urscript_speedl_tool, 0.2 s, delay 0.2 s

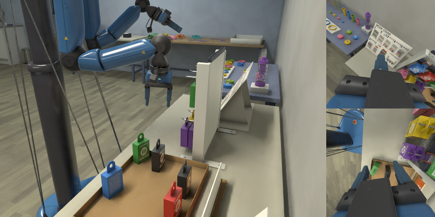R -21 341 896, -6 99 11, 100 6 -2, 71. L 84 105 1351, 84 54 6, 12 -8 -99, 0. Base. Camera 1301, 0 38 93, 100 0 0

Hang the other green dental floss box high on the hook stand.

speedl(in_tool([-0.087, -0.086, 0.058, 0.19, 0.22, -1.08]), a=5) # right
rq_move(62) # right
speedl(in_tool([0.000, 0.000, 0.000, 0.00, 0.00, 0.00]), a=5) # left
rq_move(254) # left
set_base([0.000, 0.000, 0.00])
